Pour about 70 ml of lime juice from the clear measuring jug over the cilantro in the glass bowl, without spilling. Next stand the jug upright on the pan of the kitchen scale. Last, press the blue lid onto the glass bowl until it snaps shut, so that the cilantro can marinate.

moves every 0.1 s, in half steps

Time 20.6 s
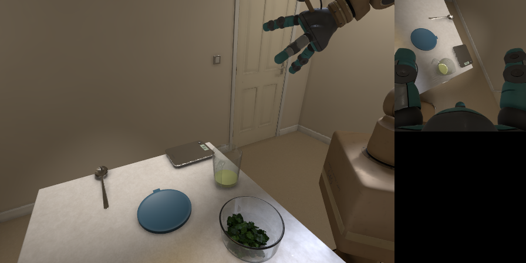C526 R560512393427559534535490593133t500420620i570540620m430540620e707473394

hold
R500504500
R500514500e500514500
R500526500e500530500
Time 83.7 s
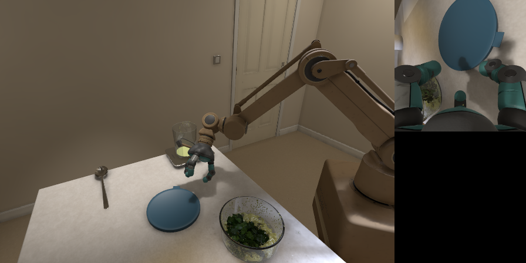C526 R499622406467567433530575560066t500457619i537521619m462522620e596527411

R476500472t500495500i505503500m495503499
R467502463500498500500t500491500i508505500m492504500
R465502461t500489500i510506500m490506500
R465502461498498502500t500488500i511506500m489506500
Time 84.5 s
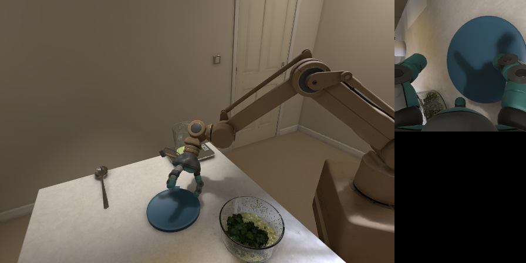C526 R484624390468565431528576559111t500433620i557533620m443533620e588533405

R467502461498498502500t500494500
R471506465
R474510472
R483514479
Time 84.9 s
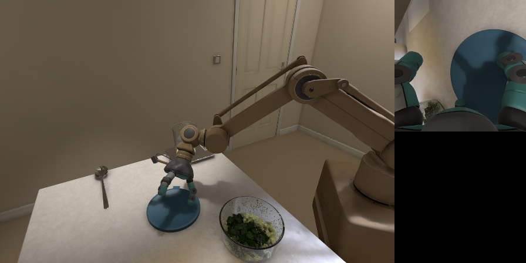C526 R478625383468564431527576559120t500429620i561535620m439535620e585537402

R492516487
R497518492
R499516496
R498516498
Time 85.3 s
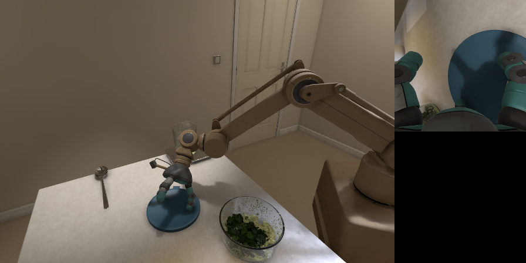C526 R477629381468564430527577559120t500429620i561535620m439535620e583540401

R498514498
R502512498500506500500
R504512499500514500500
R505510497500518500500i501501500
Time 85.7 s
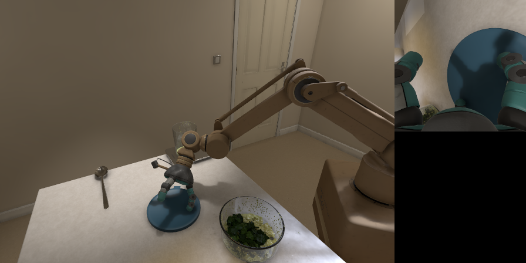C526 R478629382465565433530576557118t500429620i560534620m440534620e583539401

R505510497500520500500m498501500
R507510497498522502500
R507510497498524502500i504502500m497502500
R507510497500524500500i504502499m496502499
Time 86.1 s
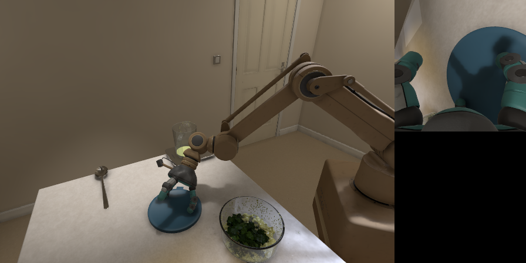C526 R480629382455564438538577552118t500429620i559534620m441534620e586535400

R507510497500522500500i505503499
R507510497500522500500
R507510497500522500500i506503498m495503499
R507510497498524502500i507504498
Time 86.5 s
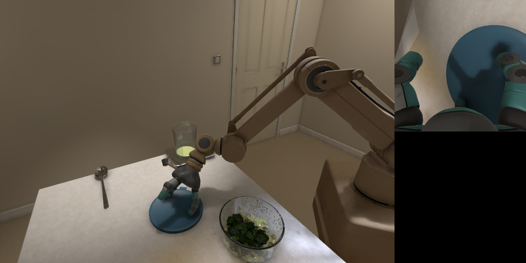C526 R481629381447565445545576546118t500429620i559534620m441534620e588531398

R506510499498524502500m494503499
R506510499500522500500i507504498
R507510497500522500500m494504499
R507510497500522500500i507504498m494504498
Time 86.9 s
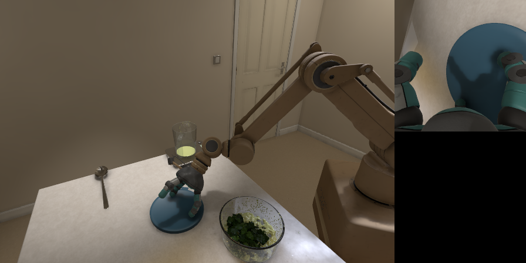C526 R483629382439564454551576539120t500429620i561535620m440535620e591528396

R506512499500522500500
R506512499500524500500
R506512499498524500500i506503498m494503498
R506512499498522502500
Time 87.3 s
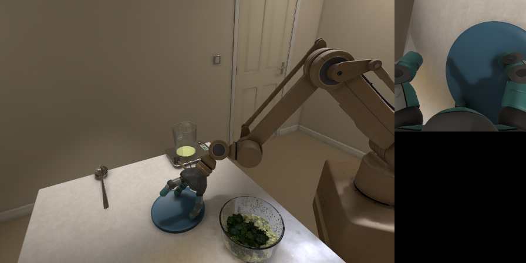C526 R485629382433565464557576531122t500429620i561535620m438536619e593525393

R506512499500520500500
R506512499500520500500
R504512499500518500500m495503499
R501512496498512502500
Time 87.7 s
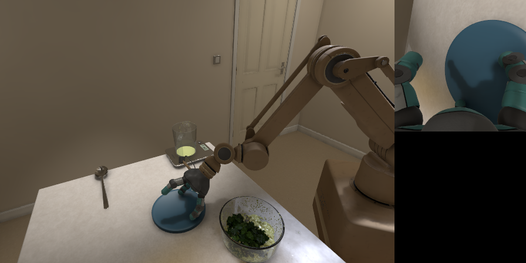C526 R486629382429565472560576524122t500429620i562536619m438536619e594523391

R498512498i505503498
hold
R498512498500502500500m496502499
hold
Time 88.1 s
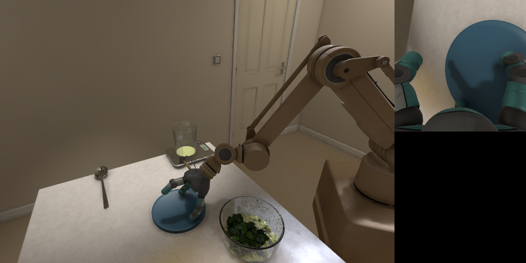C526 R486629382429564473560576523123t500429620i563536619m438536619e594523391

hold
Ri503502499m496502499
hold
R496512497
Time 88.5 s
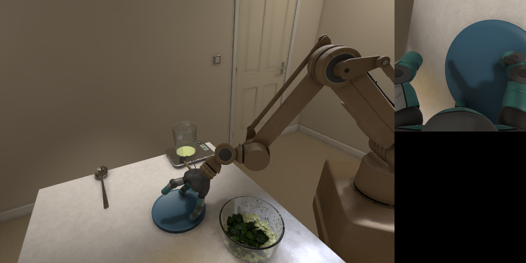C526 R486629382429565473560576523123t500429620i563536619m438536619e594523391

Ri502501500
Rm497502500
hold
Ri501501500
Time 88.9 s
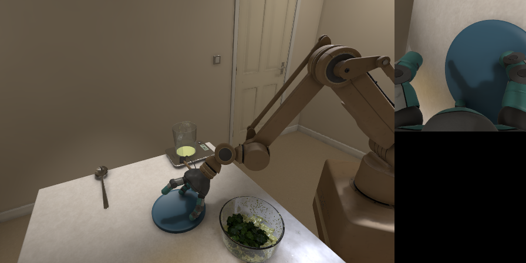C526 R486629382429565473560576523123t500429620i563536619m438536620e594523391

hold
hold
Rm497502499
Ri501500500
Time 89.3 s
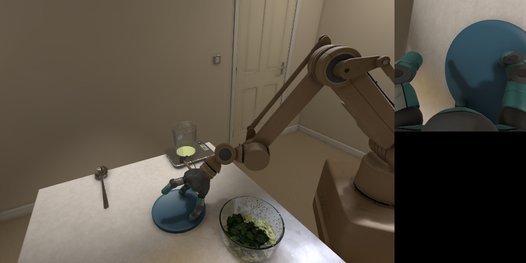C526 R486629382429565473560576523122t500429620i563536619m438536620e594523391

hold
Rm498501499
Ri499500500
Rm498501499
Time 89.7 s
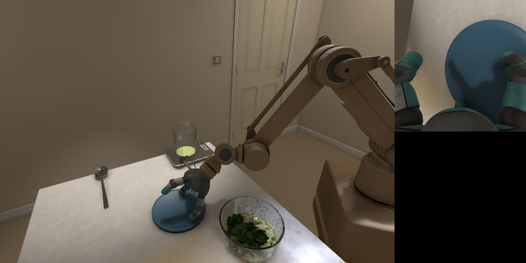C526 R486629382429565473560576523123t500429620i563536619m438536620e594523391

Rm498501499
hold
hold
Ri498499501
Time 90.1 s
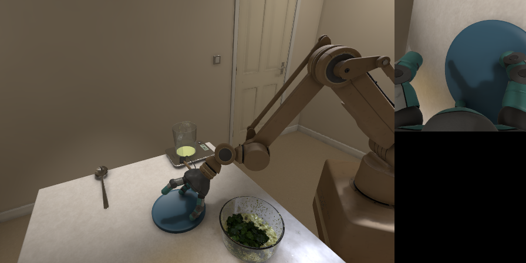C526 R486629382429565473560576523123t500429620i563536619m438536619e594523391

Rm499501500
hold
Rm499500500
Ri497498501
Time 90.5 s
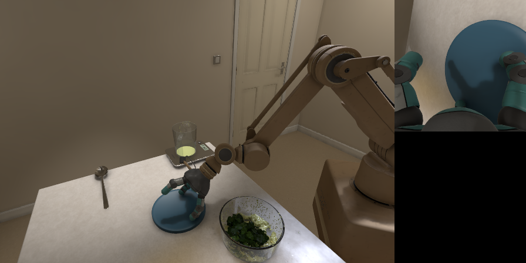C526 R486629382429565473560576523123t500429620i563536619m438536619e594523391

hold
Rm500500501
hold
Ri496498502
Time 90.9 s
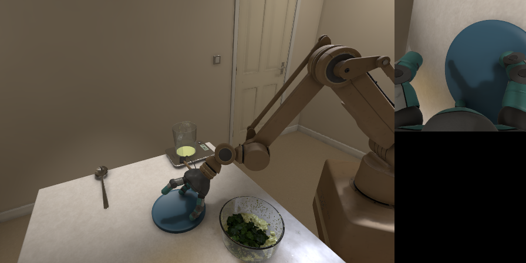C526 R486629382429565473560576523123t500429620i562536619m438536619e594523391

hold
hold
Rm501500500
Ri496498501
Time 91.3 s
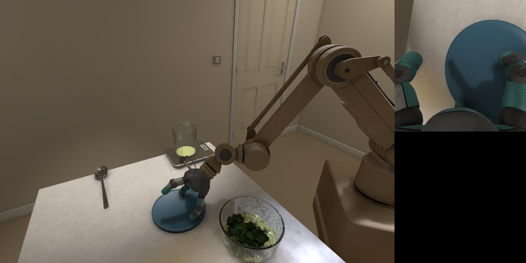C526 R486629382429565473561576523122t500429620i562536620m438536620e594523391

hold
hold
Ri495497501
Rm501499501
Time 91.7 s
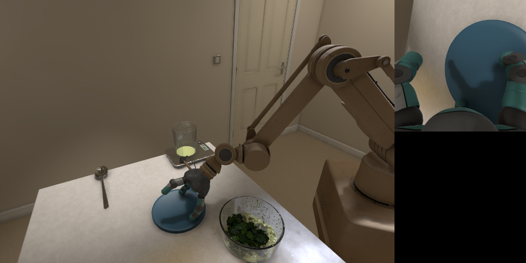C526 R486629382429565473561576523122t500429620i562536619m438536619e594523391

hold
hold
hold
Rm502499501
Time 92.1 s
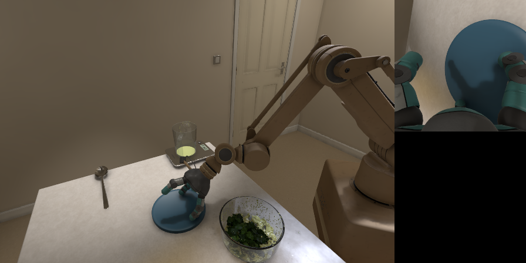C526 R486629382429565473561576523122t500429620i561535619m438536620e594523391

hold
hold
hold
hold
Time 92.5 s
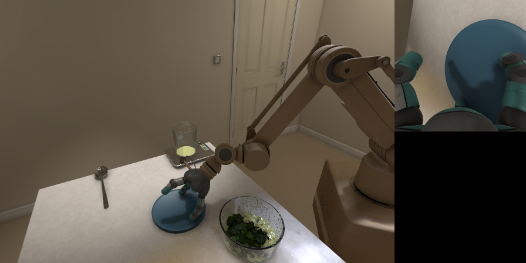C526 R486629382429565473561576523121t500429620i561535619m438536620e594523391

hold
hold
hold
hold
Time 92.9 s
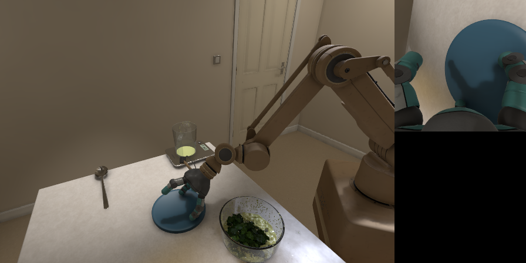C526 R486629382429565473561576523121t500429620i561535619m438536620e594523391

hold
hold
Rm502499501
hold
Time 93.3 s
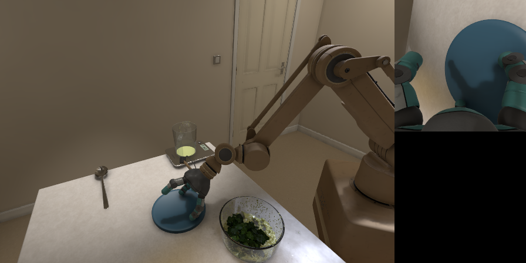C526 R486629382429565473561576523121t500429620i561535619m438536620e594523391

Rm503498501
hold
hold
Ri496498502
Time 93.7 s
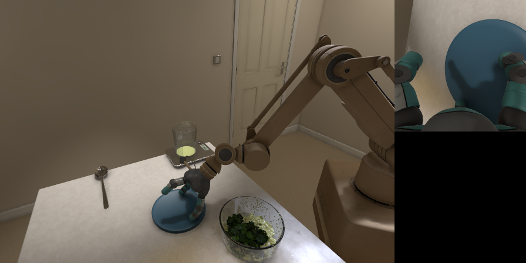C526 R486629382429565473561576523121t500429620i561535619m438536620e594523391

hold
hold
hold
Ri496498501
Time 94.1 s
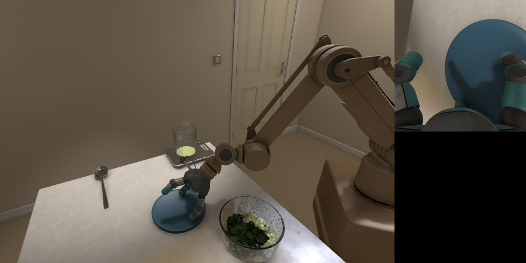C526 R487629382429565473561576523121t500429620i561535620m439535620e594523391

hold
hold
hold
hold
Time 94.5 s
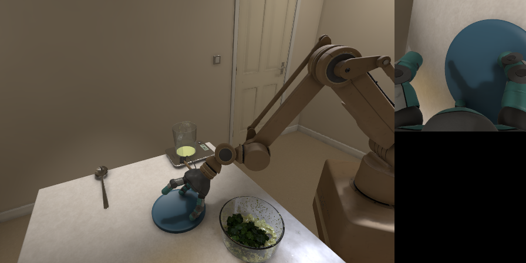C526 R487629382429565473561576523121t500429620i561535620m439535620e594523391

hold
Ri497498500m503498500
hold
hold
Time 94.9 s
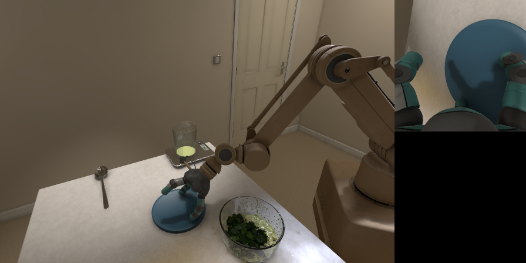C526 R486629382429565473561576523121t500429620i561535619m438536619e594523391

Rm503498501
hold
hold
hold
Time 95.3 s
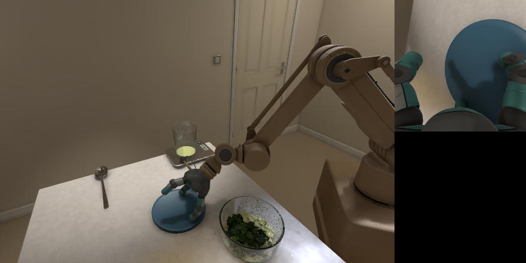C526 R486629382429565473561576523122t500429620i561535619m438536619e594523391

Ri496498502m504498502
hold
hold
hold
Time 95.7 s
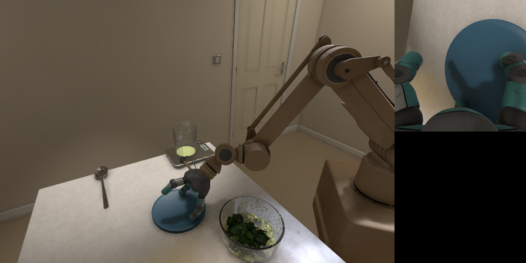C526 R486629382429565473561576523121t500429620i561535620m439535619e594523391

hold
hold
hold
hold
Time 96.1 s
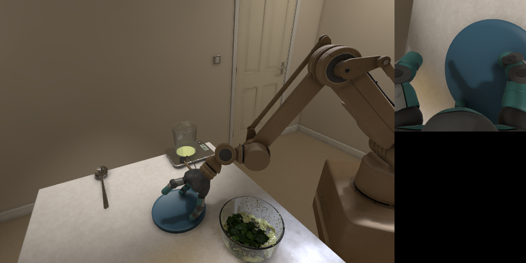C526 R486629382429565473561576523121t500429620i561535620m439535620e594523391

hold
hold
hold
hold
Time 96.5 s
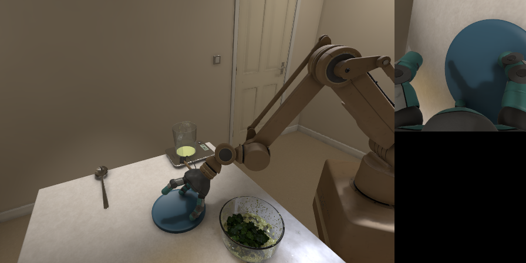C526 R486629382429565473561576523121t500429620i561535620m439535620e594523391

hold
Rm504498502
hold
hold
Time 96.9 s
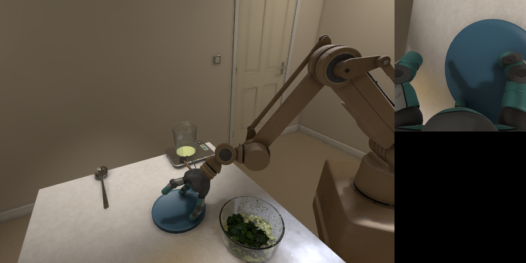C526 R487629382429565473561576523121t500429620i561535620m439535620e594523391

Ri497498501
hold
hold
Rm504498501
